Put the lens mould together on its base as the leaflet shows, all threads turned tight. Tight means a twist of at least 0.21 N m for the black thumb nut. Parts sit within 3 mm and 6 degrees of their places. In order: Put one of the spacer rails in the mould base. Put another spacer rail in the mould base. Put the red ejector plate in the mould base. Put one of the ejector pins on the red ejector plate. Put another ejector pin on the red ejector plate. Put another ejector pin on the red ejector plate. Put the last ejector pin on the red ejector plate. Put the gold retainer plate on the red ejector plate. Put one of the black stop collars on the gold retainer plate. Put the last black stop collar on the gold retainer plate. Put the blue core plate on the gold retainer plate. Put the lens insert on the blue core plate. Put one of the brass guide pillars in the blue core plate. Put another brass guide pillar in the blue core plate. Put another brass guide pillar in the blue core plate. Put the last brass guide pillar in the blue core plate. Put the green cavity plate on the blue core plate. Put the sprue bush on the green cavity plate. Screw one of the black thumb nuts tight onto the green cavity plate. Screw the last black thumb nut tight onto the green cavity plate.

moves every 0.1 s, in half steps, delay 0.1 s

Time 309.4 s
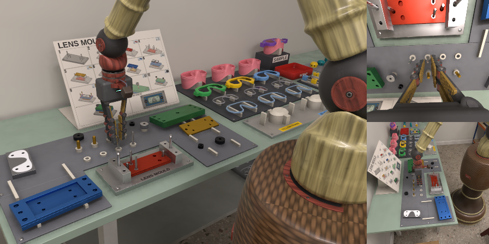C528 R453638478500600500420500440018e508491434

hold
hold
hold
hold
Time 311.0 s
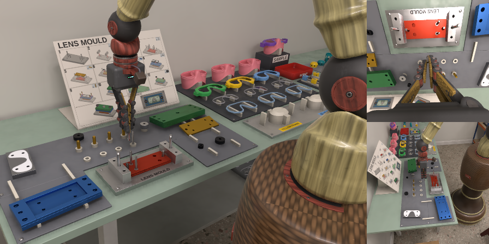C528 R464626472499600500420499441004e518478427

R560484463
R560484463
R560488463
R556498468
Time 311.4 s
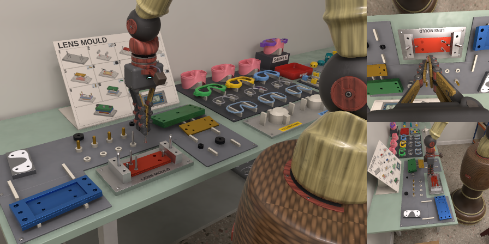C528 R479623463499600500420500440004e528470420

R539522476
R522546487
R508548494
R502536499
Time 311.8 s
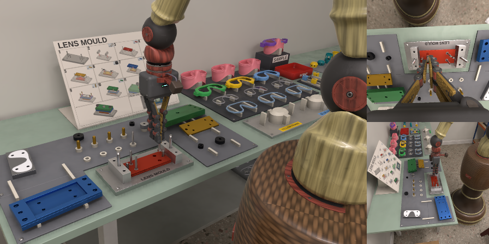C528 R486629459500600500420500441004e527473422

R502516499
hold
hold
hold
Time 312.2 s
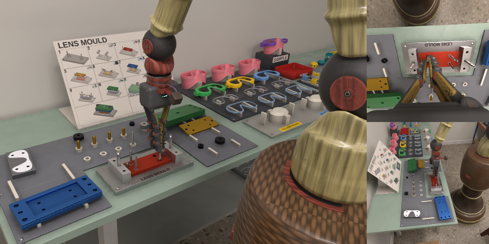C528 R486633459500600500420500441004e526474423

R502502499
R502508499
R502510499
R500506500
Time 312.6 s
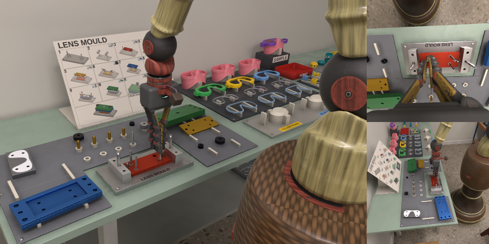C528 R486634459500600500420500441004e525475423

R501502497
hold
hold
R502498499
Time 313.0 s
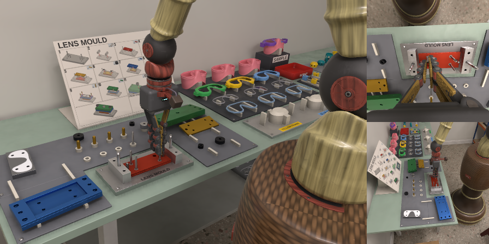C528 R486635459500600500420500441004e525476424

hold
hold
R502498499501500502512
hold
